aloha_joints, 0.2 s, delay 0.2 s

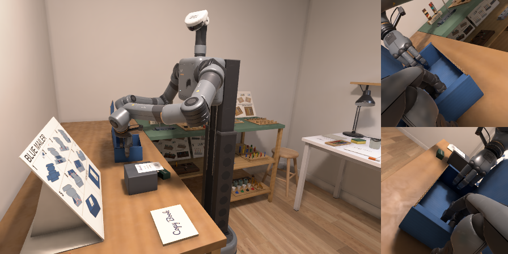R joints 7 43 -25 118 69 -74 -46, 438 -146 51, -1 0 -100, 11 99 0, 44, tips 17 17 123, 26 78 125, 6 77 124, -13 41 68. L joints 37 52 -55 109 88 -61 -53, 453 76 52, -1 0 -100, 21 98 0, 45, tips 17 -17 123, 26 -78 125, 6 -78 125, -13 -40 69. Torso joints 748. Base. Camera 551 1112 452, -37 -89 -25, -93 37 4
[0.639, 0.907, -0.966, 1.907, 1.537, -1.066, -0.921, 0.46, 0.017, -0.017, 0.123, 0.026, -0.078, 0.125, 0.006, -0.078, 0.125, -0.013, -0.040, 0.069, 0.114, 0.743, -0.432, 2.051, 1.201, -1.293, -0.811, 0.46, 0.017, 0.017, 0.123, 0.026, 0.078, 0.125, 0.006, 0.077, 0.124, -0.013, 0.041, 0.068, 0.748, 0.000, 0.000, 0.000]

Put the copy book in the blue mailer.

[0.625, 0.962, -0.933, 2.011, 1.481, -1.031, -0.727, 0.52, 0.017, -0.014, 0.123, 0.027, -0.080, 0.124, 0.006, -0.080, 0.124, -0.013, -0.041, 0.067, 0.132, 0.776, -0.386, 2.090, 1.261, -1.347, -0.792, 0.52, 0.017, 0.014, 0.123, 0.027, 0.080, 0.125, 0.006, 0.080, 0.124, -0.013, 0.040, 0.067, 0.748, 0.000, 0.000, 0.000]
